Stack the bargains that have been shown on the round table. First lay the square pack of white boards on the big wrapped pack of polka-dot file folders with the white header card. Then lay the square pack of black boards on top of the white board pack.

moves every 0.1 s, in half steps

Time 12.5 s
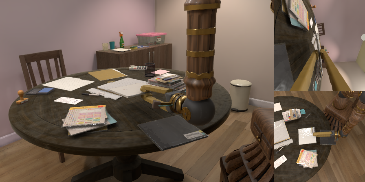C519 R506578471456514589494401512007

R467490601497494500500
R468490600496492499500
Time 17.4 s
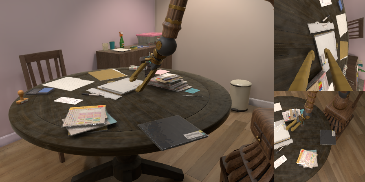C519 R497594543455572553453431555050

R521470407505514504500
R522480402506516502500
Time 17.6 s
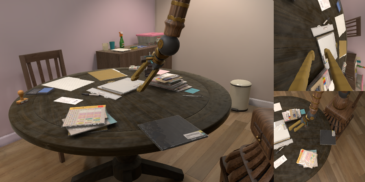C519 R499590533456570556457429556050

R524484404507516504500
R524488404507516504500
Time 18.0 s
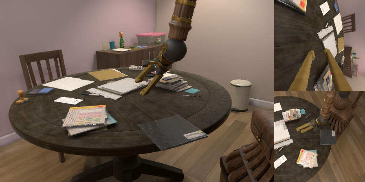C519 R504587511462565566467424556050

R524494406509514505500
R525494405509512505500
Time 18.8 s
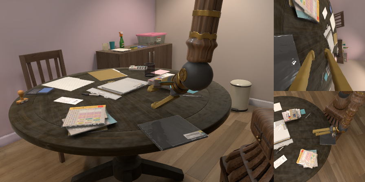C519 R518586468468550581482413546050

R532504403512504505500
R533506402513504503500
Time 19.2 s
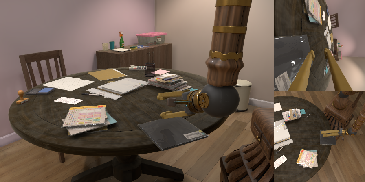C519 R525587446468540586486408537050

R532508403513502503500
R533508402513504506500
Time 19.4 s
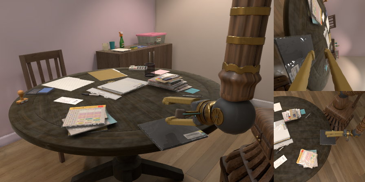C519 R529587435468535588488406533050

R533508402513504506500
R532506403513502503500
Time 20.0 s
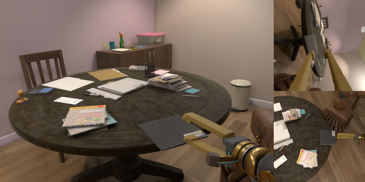C519 R541589405469519593494402518050

R508504470
R501502490
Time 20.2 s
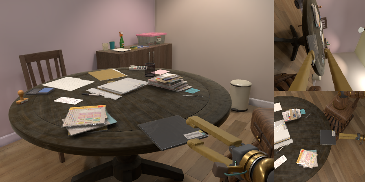C519 R542590401469517594494401516050

hold
hold
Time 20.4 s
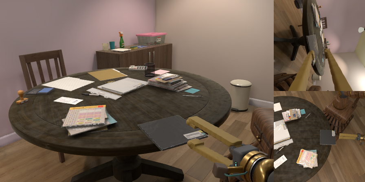C519 R542590401470517594494402516050

R500520500506500502500
R499544502512500505500
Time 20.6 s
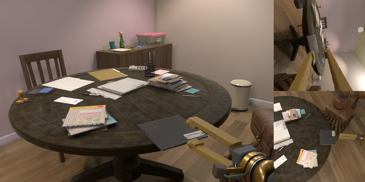C519 R542591400470516594495401515050

R498560506514500505500
R498568511517500505500
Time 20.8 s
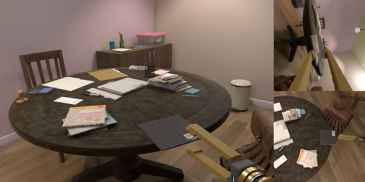C519 R542598401469510595497400509050

R493556526516500506500
R483532549510500504500
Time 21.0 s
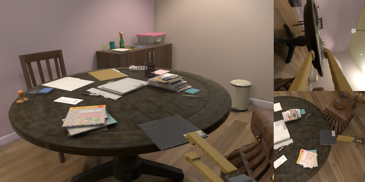C519 R541605404470502595500400502050

R481512558
R485502551500498500500
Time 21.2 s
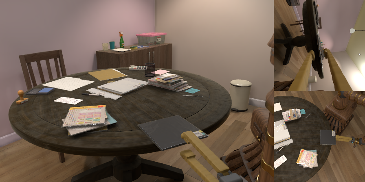C519 R539606410470500595500400500050

R491500532500498500500
hold
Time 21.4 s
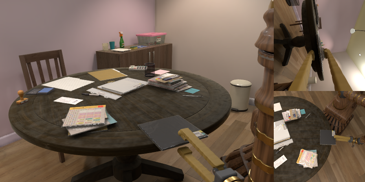C519 R538606414469500595500400500050

R499500502500500500500
hold
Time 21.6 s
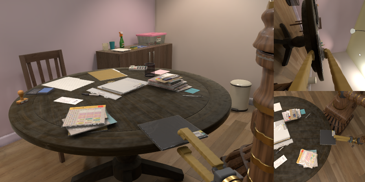C519 R537606414469500595500400500050

R500498500500500500460
R501498498500500500460
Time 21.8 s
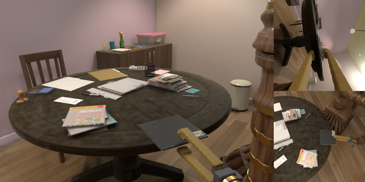C519 R537606414469500595500400500050

R500500500500500500460
R500500500
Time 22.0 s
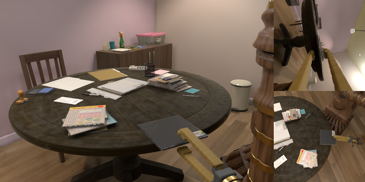C519 R537606414469500595500400500048

R500500500500500500460
R500500500500500500460
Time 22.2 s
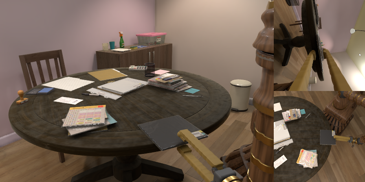C519 R537606414469500595500400500033

hold
hold
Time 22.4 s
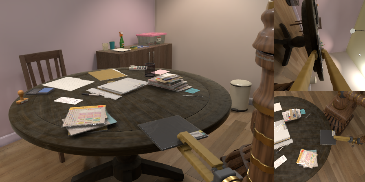C519 R537606414469500595500400500015

hold
R502500501
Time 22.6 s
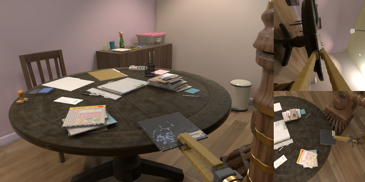C519 R537606414469500595500400500008

hold
hold
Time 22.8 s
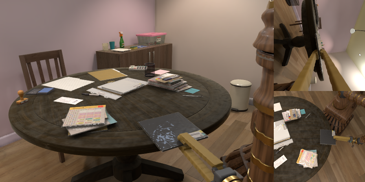C519 R538606414469500595500400500007

hold
R499486502
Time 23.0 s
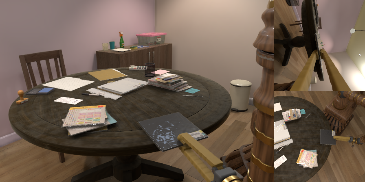C519 R538606414469500595500400500007

R499464504
R495438514498500499500
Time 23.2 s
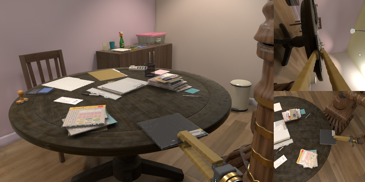C519 R537603415469501595500400501007

R489418525
R480418547497500500500
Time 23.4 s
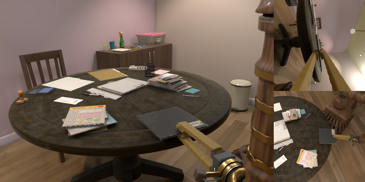C519 R536594417469502595499400502007

R470436570497498500500
R462458586497498500500
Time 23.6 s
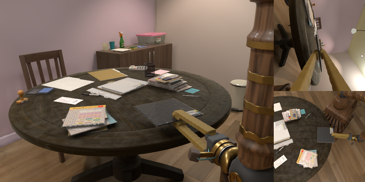C519 R533586425469505595498400505007

R458476593497498500500
R456484595497496497500
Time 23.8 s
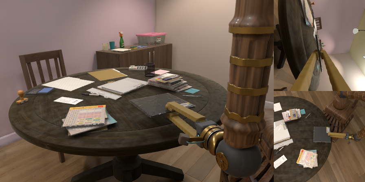C519 R528584435468507595498400506007

R455488596497496497500
R457488598496496499500
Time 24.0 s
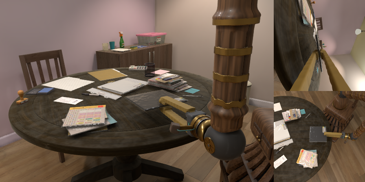C519 R523582446467509594497400508007

R457488598496496499500
R458490599494494498500
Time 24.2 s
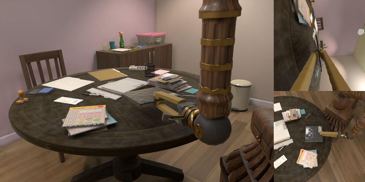C519 R518581457466511593496401511007

R458490599494494498500
R459488598496494499500
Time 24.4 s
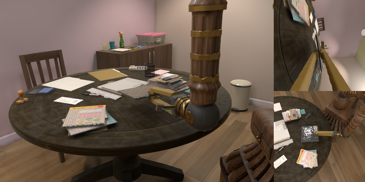C519 R514580468464515592494401513007

R461488599496492499500
R465490600496490499500
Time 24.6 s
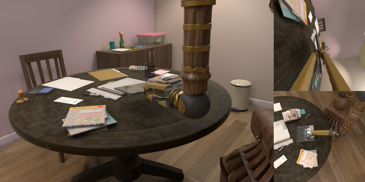C519 R509579479461517591493401515007

R467490601496490499500
R467490601494490498500
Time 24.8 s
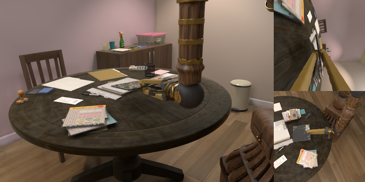C519 R506577490458519589492402517007

R470490601494488498500
R472490601494486498500
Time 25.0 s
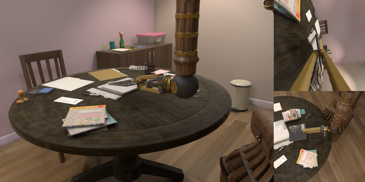C519 R502576501454522586490403520007

R475494601497484497500
R475500601497486497500
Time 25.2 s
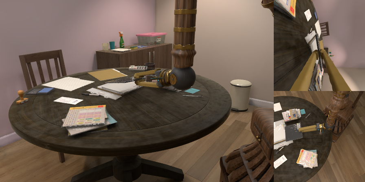C519 R499576513450525583487403521007

R477506599497486497500
R477510599495486496500
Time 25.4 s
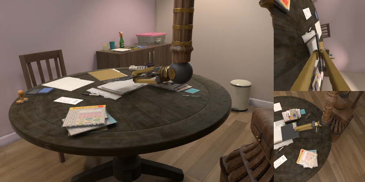C519 R497576524446527579485404522007

R478514601496488499500
R479516599496488499500
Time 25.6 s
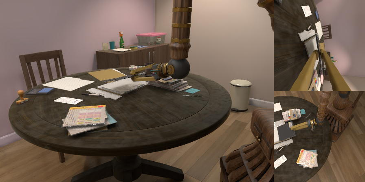C519 R494578535442529576482404523007

R479520596497488497500
R481522588497488497500
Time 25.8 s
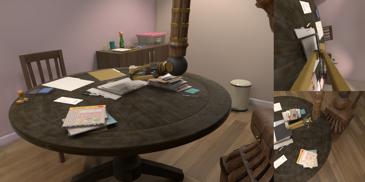C519 R492580545439531572480405524007

R486518568498492499500
R490514545500496500500
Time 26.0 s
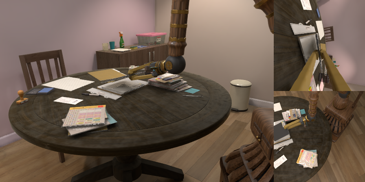C519 R490582553436533570478405524007

R496506520
hold
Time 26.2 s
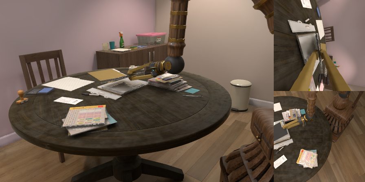C519 R490583556436532569478405524007

hold
R499500502
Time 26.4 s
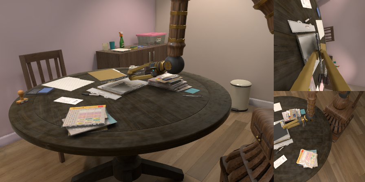C519 R490583556436532570478405524007

hold
R500500500
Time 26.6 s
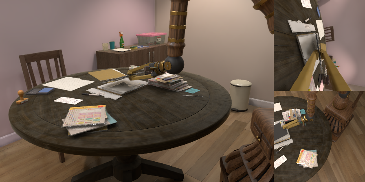C519 R490583556436532570478405524007

R498508499
R498522499
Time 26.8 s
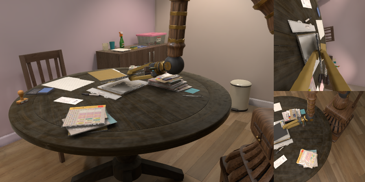C519 R490584556436533570478405524007

R497526500
R497522500500500500540
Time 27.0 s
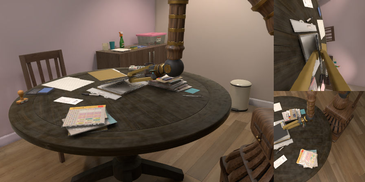C519 R489587556436532570478405524007

R500512500497500497540
R500506500495500496540
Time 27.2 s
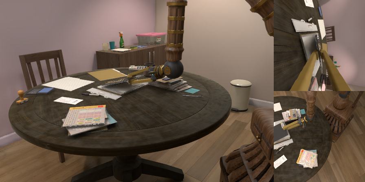C519 R489588556436533570478406524007

R500504500492500493540
R500502500489500491540
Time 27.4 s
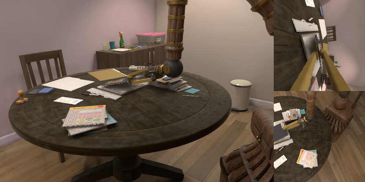C519 R489589556437535569476407526007

R499502502487500491540
R500504500485500490540
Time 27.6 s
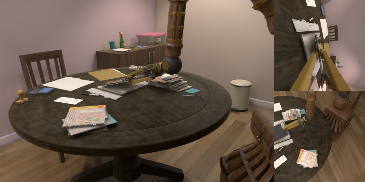C519 R489589556438540568473408529007

R508510494480500483540
R516514488474500478540
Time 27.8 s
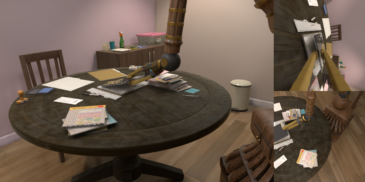C519 R490590555441547565468412534017

R517516483472500478500
R516514485475500480500
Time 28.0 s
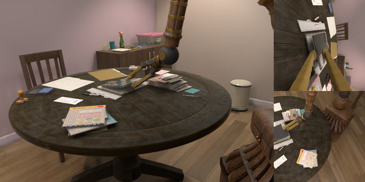C519 R491592554445558560461419543034

R513514488479498482500
R511516491483498485500
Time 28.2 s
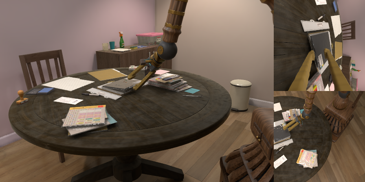C519 R493594552449566555455425549050

R515510486488500489500
R519504482491500492500
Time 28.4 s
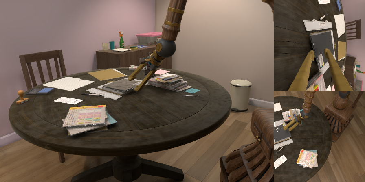C519 R495595551452571552452429552050

R515500486494500495500
hold
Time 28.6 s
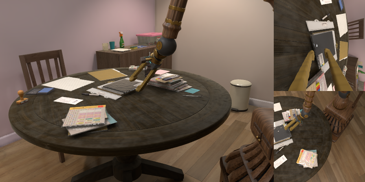C519 R496595549453573550451431553050

hold
hold
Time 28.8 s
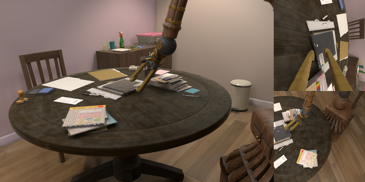C519 R496595549454573550451432554050

R507478492
R516456485500500500540
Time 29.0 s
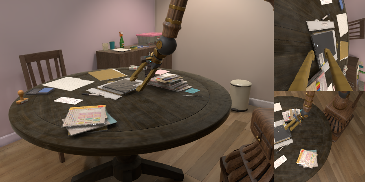C519 R497594549454573550451432554050

R524432476500500500540
R526418470500500500540
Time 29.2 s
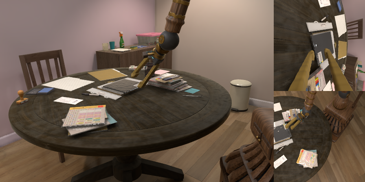C519 R500586546453573550451431554050

R529410467500500500540
R529414467498500499540
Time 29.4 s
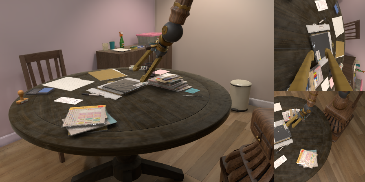C519 R503576542453573550451431553058

R524430476498500499540
R515452483500500500540
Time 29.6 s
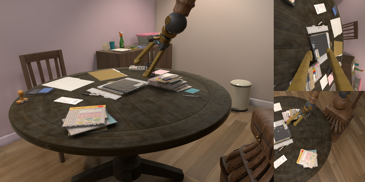C519 R506568539454573550451432554075

R508476491500500500540
R503492497500500500540
